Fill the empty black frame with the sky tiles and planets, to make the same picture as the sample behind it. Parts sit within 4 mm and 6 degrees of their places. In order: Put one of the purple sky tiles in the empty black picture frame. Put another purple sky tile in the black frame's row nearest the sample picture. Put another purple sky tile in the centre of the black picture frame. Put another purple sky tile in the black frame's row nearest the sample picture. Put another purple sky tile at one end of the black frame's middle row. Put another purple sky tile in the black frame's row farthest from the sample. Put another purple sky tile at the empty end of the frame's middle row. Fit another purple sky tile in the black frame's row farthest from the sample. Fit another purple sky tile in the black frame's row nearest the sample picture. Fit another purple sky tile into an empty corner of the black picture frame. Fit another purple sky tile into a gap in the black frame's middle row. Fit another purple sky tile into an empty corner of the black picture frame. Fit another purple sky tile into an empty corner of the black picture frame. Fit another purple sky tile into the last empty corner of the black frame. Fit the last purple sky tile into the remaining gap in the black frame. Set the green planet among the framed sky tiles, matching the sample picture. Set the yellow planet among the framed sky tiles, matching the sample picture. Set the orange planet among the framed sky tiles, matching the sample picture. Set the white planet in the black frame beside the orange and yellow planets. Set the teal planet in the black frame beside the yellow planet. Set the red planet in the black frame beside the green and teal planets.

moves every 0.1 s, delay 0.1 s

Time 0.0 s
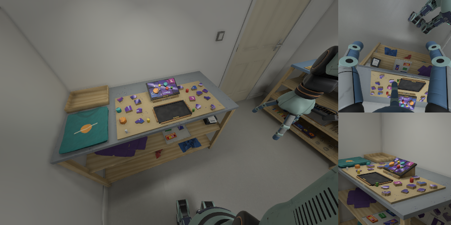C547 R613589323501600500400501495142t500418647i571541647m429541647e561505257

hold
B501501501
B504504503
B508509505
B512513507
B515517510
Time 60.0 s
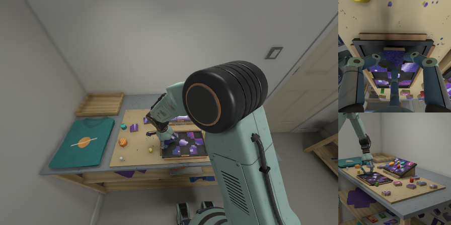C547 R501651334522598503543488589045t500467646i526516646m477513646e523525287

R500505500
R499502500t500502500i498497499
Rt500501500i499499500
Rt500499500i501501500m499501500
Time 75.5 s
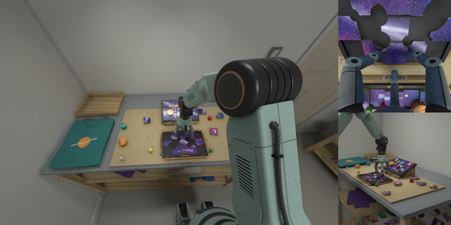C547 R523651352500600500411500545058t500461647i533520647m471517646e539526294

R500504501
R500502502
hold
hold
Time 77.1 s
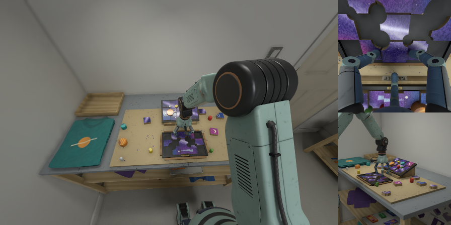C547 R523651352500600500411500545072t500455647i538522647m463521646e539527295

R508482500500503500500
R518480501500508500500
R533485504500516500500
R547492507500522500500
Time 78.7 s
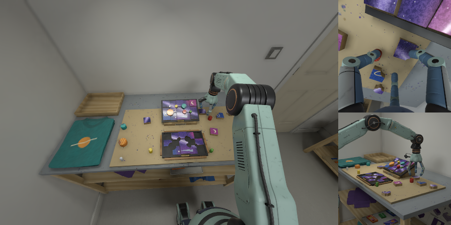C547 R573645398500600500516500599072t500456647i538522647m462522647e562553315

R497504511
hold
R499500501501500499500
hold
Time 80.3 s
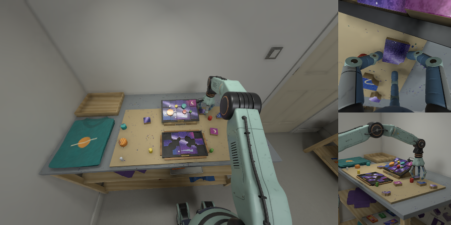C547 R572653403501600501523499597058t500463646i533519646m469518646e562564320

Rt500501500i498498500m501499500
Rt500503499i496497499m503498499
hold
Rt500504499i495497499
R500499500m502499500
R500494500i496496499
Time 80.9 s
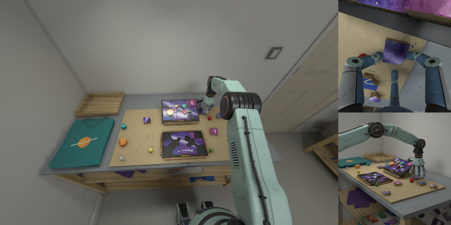C547 R572653403501600501523499597054t500464646i531519646m473516645e562564320

R500488499500499501500i497496499
R500481492500495501500
R501477483500490500500
R500480468500482500500
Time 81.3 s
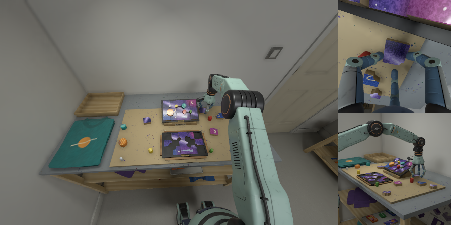C547 R572649401500600501519499598053t500464646i531519646m474515646e562560318

R499486453500475500500
R496493445499470500500
R493498444499468500500
R490500444499468500500
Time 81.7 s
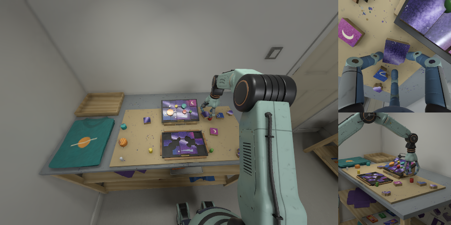C547 R572643383500600501485499599052t500464646i531519646m474515646e561539307

R487500444499468500500
R483500445499468500500
R480500447499468500500i498495499
R477501449499468500500
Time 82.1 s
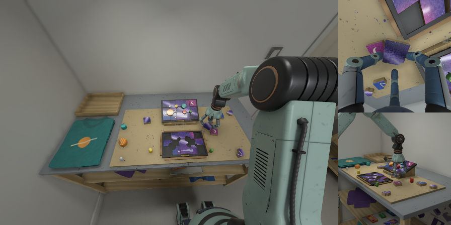C547 R566643359500600502440499580052t500464646i531519646m474515646e558524293

R474503451499468500500
R472507453499469500500
R472510458499472500500
R478510470499479500500
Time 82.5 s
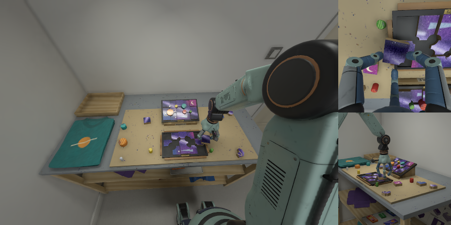C547 R555644338500600502410499543053t500464646i532518646m474515646e553515281

R485508481499486500500
R493505491
hold
R500500500
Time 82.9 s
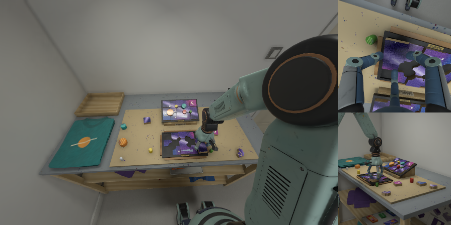C547 R548648328500600501402500522053t500464646i532518646m474515646e550514279

hold
hold
R501502502499503500500
R502505502499505499500
R501506502500504499500
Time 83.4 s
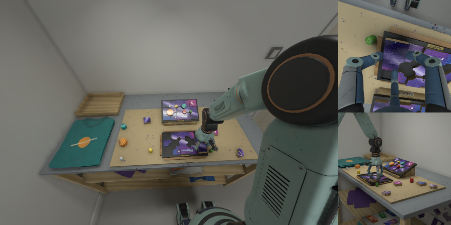C547 R548648329500600500403500524053t500464646i532518646m474515646e550514279

R500506501
R499504501
R498501501
R498501501
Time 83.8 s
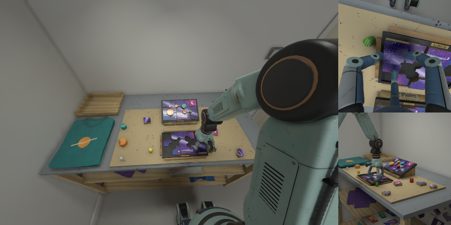C547 R548651329501600500404501527053t500464646i532518646m474515646e550516282

R499503500
R501503500
R501502499
R501501499
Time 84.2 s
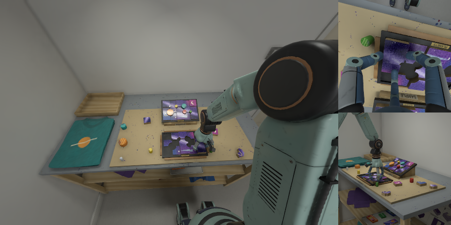C547 R548652329501600500404501527053t500464646i532518646m474515646e550516282

hold
hold
Ri496497499
Rt500503500i497497499
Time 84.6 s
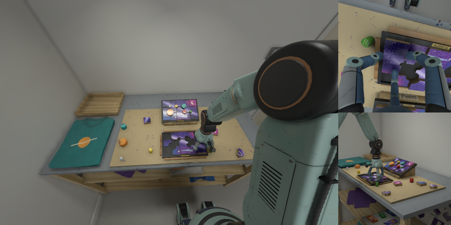C547 R548652329501600500404501527053t500464646i532518646m474515646e550516282

Rt500501500i499499500
Rt500499500i501500500m499501500
Rt500497500i503501500m497502500
Rt500495500i504502500m496502500
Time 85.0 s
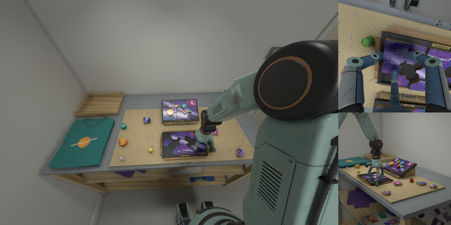C547 R548652329501600500404501527054t500463647i532519647m474515646e550516282

Rt500497500
Ri501501500m494503501
hold
R500499500m495503501
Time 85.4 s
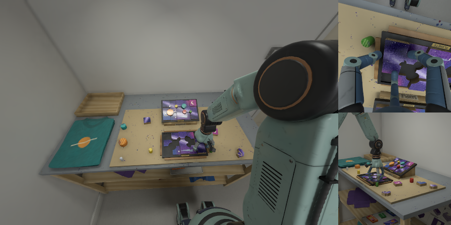C547 R548652329501600500404501527062t500459647i535521647m469518646e550516282

R500495500
R502490499t500501500i499499500m501500500
R508489498t500504499i495497499m505497499
R518492497t500501500i500499500m501500500
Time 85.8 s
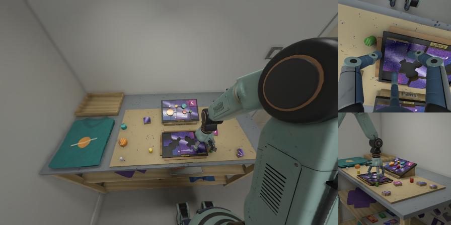C547 R549649329501600500404501527064t500460647i535520647m466520647e550515280

R533496496i500499500m499500500
R547498494
R554500492500499500500
R557500491i500501500
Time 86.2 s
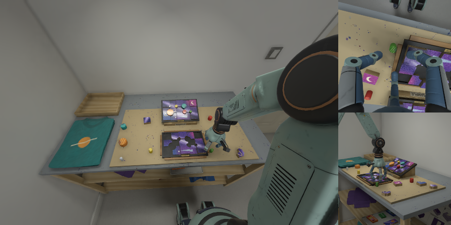C547 R565647327500600500404500527062t500461646i534519646m467519646e555513278

R558500491500500500500
R557501491
R556501491
R552500493
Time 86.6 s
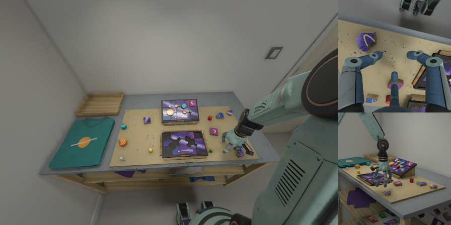C547 R590647322499600501404499526062t500461647i534520646m466519646e565514277

R539501495
R525501497
R511501498
R503500499
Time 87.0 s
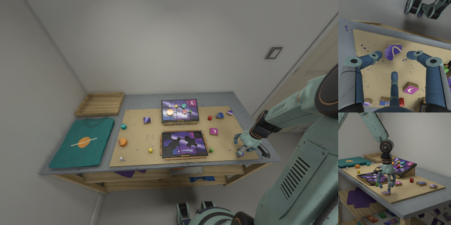C547 R604648320500600500404500526062t500461647i534520646m466519646e573516278

R500500500
hold
hold
R500505500
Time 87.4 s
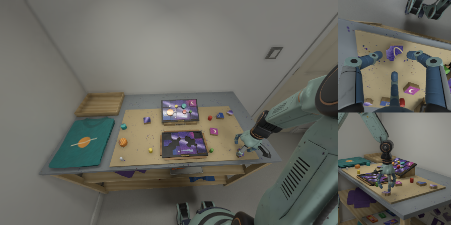C547 R605648320500600500404500526062t500461647i534520646m466519646e573516278

R500510500
R500513501
R500512501t500501500i500499500m501500500
R500509500t500504499i496497499m504498499
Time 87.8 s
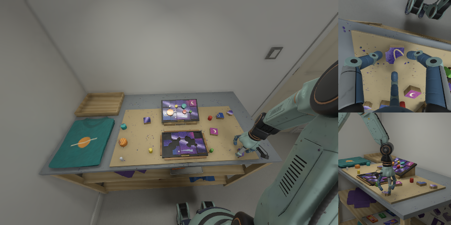C547 R605652320500600500404500526062t500461647i534520646m466519646e574518280

R500505499t500505500i496498500m504498500
Rt500502500i499500500m501500500
R500501500t500503500i497498500m504498500
Rt500504500i497498500m503498500
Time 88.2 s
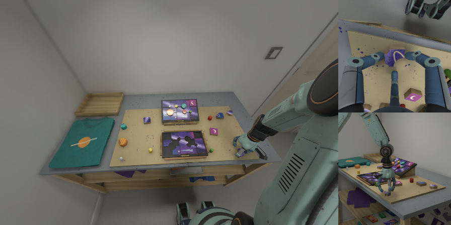C547 R605654320500600500404500526055t500465646i531518646m469518646e575519282

hold
Rt500504500i497498500m503498500
Rt500499500i501500500m503498500
Rt500501500i500499500m500500501
Rt500503499i496497499m503499499
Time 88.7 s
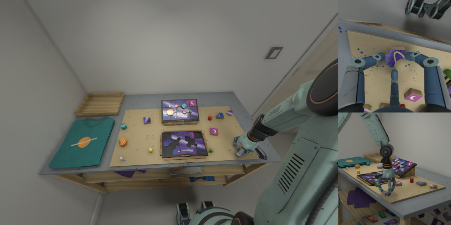C547 R605654320500600500404500526048t500468647i529517646m473515646e575519282

Rm502499499
R499499500t500504499i495497499m503498499
R492494501500497500500
R482488503500492500500
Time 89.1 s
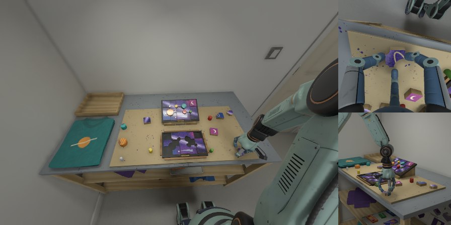C547 R604654320500600500404500526046t500468646i528517646m475514645e575519282

R467482505500486500500i497496499
R453480506500481500500
R445485507500478500500
R443493508500476501500
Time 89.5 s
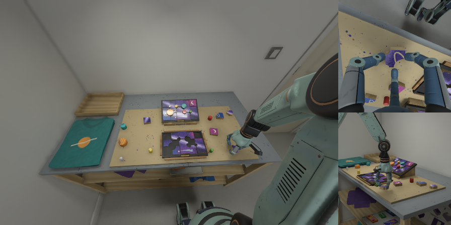C547 R591647322501600501400501507045t500469646i527517646m476514645e566514277

R441497509500476501500
R441499508500476501500
R442500508500476501500
R442501508500476501500
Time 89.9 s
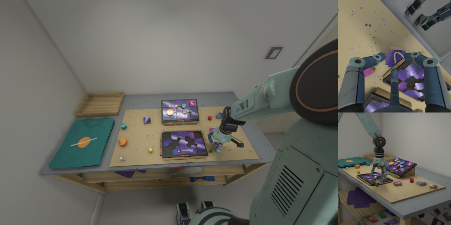C547 R566645326501600501404501472045t500469646i527517646m476513645e556512275

R441501508500476501500
R440500508500476501500
R441500509500476501500
R442501508500476501500
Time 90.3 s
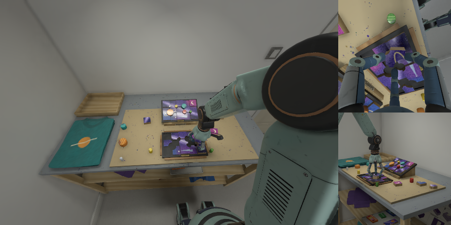C547 R540645329501600501420501439045t500469646i527517646m476513645e548513277

R444501508500477501500i498495499
R448501508500479501500
R460502506500484501500
R474503503500490501500
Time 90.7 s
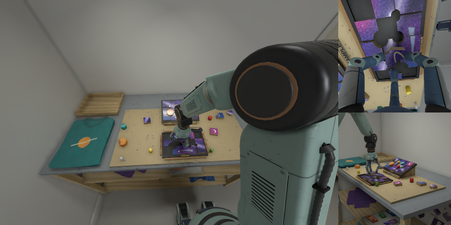C547 R516645333501600501446501416045t500468646i528517646m476513645e538517281

R488502502500495501500
hold
hold
hold
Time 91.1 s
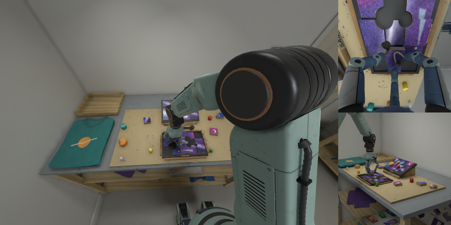C547 R509646334500600501454501411045t500468646i528517646m476513645e535518282

R498506500501501495500
R497512500501501491500
R497512500501501493500
R499507500
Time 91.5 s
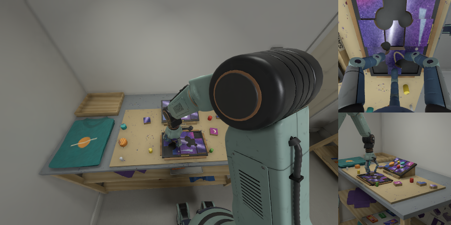C547 R508648334507600501453504412045t500468646i528517646m476513645e532520284

R500503500500500499500
hold
R499501500
hold
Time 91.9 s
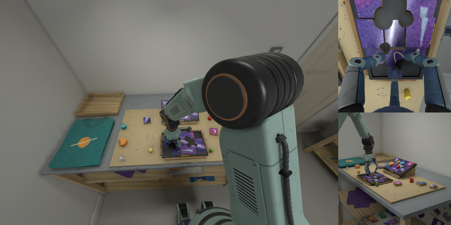C547 R508650334510600502453506412045t500468646i528517646m476513645e530521285

R500500500500500501500
R500500500500500502500
R501502500500500504500
R502503500500500506500
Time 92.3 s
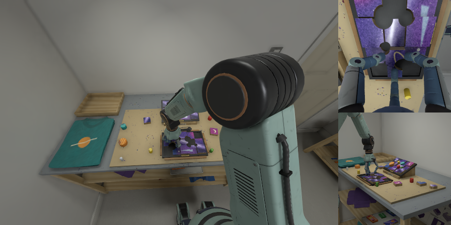C547 R508650334508600502453505412045t500468646i528517646m476513645e531521285

R502502500500500506500
R502501500500500505500
R501501500
R500501500500500501500
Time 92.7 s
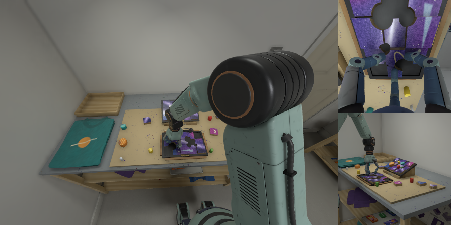C547 R509651334500600502453501412045t500468646i528517646m476513645e533521286

hold
hold
hold
R499500500t500502500i498497499
Rt500501500i499499500
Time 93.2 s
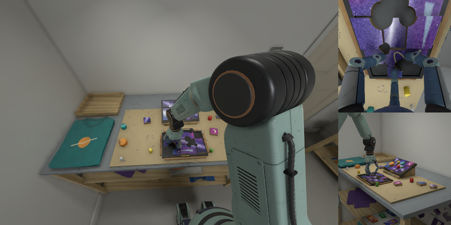C547 R509652334499600502453501412045t500468646i528517646m476513645e533521286

Rt500499500i501501500m499501500
Rt500497500i503502500m497502500
Rt500496500i504502500m496502500
hold
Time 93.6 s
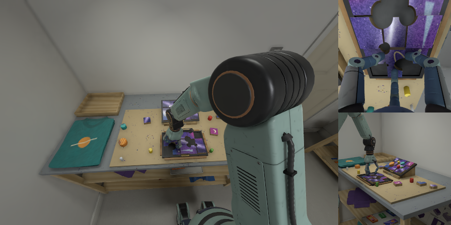C547 R508652334499600502453501412049t500466647i530518646m475514645e533521286

Ri501500500m495503501
hold
Rm496502501
R500495499
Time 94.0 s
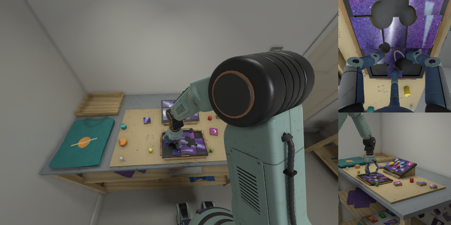C547 R508652334499600502453501412056t500464647i532519647m470517646e533521286

R501490500t500498500i501500500m497502500
R507489503
R517491506499501500500t500496500i504502500m496503500
R532495511499503500500m497502500
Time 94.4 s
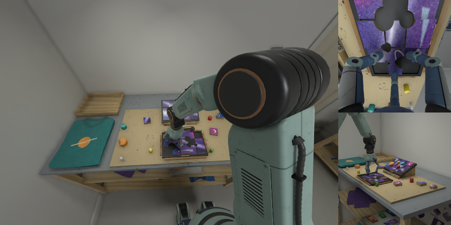C547 R511648335499600501453501412059t500462647i532519647m467519646e535519284

R544499515500505500500t500496500i504502500m496502500
R551500517500505500500
R553500518500505499500
R554500518500506499500
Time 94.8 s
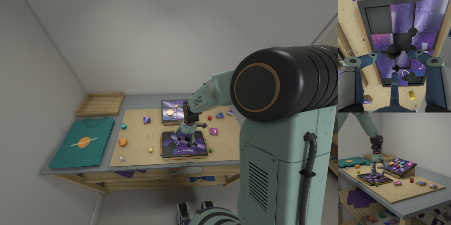C547 R530647341499600501447500415067t500458647i536521646m464521646e542519285

R554500518500505499500
R554500519500505499500
R553500518500505499500
R551500517500505499500
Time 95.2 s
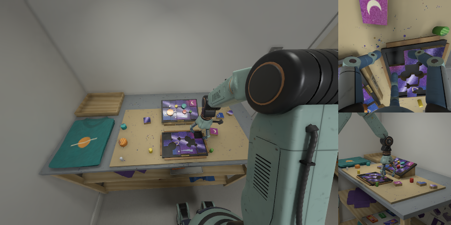C547 R553647349499600500440500420068t500458647i536521646m463521646e552521289

R547501516500505499500
R536501513500504499500
R523501508
R510500504501501499500
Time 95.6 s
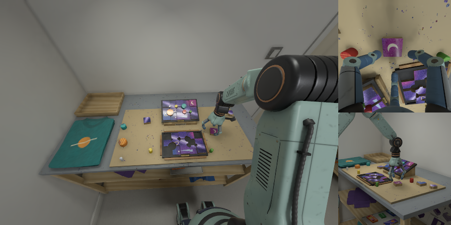C547 R571647355500600500435500424068t500458647i536521646m463521646e560525293

R503500501
hold
hold
hold
R499505500
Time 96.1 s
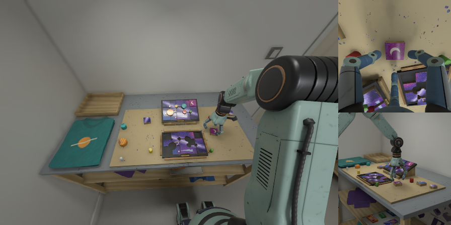C547 R573647356500600501435501424068t500458647i536521646m463521646e561525294

R499511500
R499513500
R499512500t500501500i499500500m501500500
R500509500t500504499i495498499m505497499
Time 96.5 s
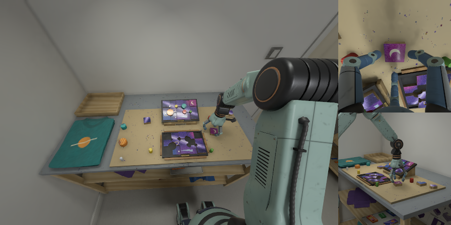C547 R573651356500600501435501424068t500458647i536521646m463521646e561527296

R500506500t500505500i496498500m504498500
Rt500505500i496498500m508495500
Rt500504501i497498501m503498501
Rt500505500i496498500m504498500
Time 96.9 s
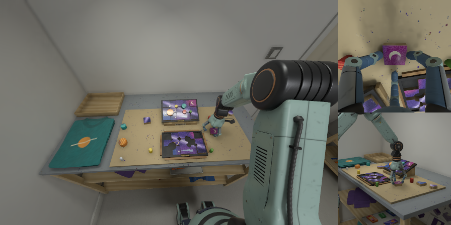C547 R573654356500600501435501424059t500462646i533519646m468519646e561528297

Rt500502500i499499500m503498500
Rt500503499i496497499m504498499
R500499500500501500500
R499494499500507500500t500504499i495496499m504498499
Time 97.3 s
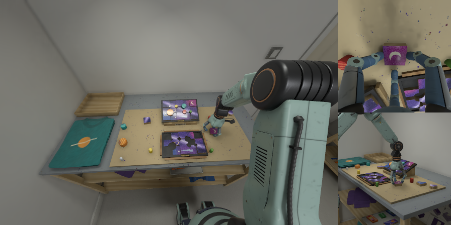C547 R573654356500600501435501424053t500465647i531519647m472516646e561528297

R497488499500514500500
R493482498500525500500t500504499m502499500
R490480497500536500500i497495499
R489485496500543500500
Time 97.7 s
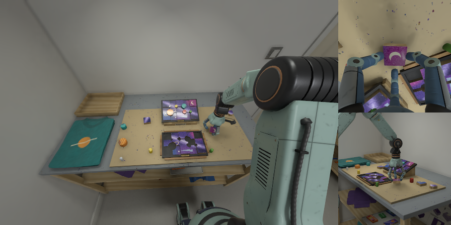C547 R571648355501600501416501446050t500465647i530519647m475514646e560525294

R489492496500545501500
R488497496499545501500
R488499496499545500500
R488500496500546500500
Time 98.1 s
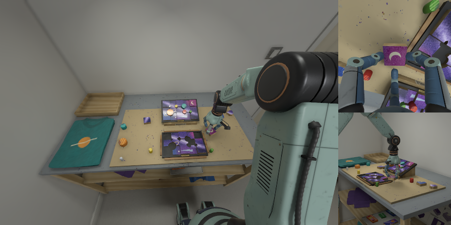C547 R566645353500600500400500510050t500465647i530519647m475514646e558522291

R489500496500546500500
R489500495500546500500
R489500495500545500500
R488500496500545501500
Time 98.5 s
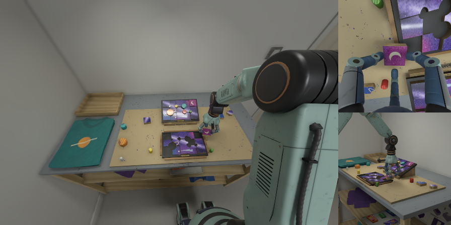C547 R561645351501600501429500571050t500465647i530519647m475514646e556521290

R488500496500546501500
R489500496500546500500
R489501496500545500500
R489503496500543500500
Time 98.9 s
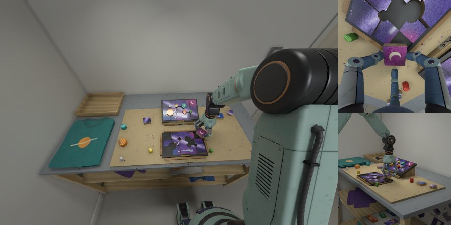C547 R556645349500600501490499599050t500465647i530519647m475514646e554520289

R490505496500540501500
R492507497500531501500
R495506498500520500500
R498503499500509500500
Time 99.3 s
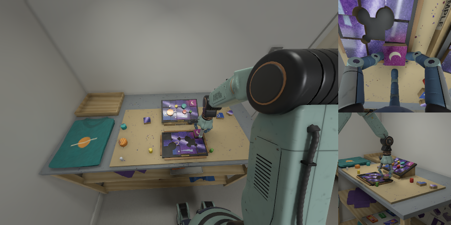C547 R552647348500600501542499591050t500465647i530519647m475514646e552521289

R500501500
hold
R500500500500500500500
hold
hold
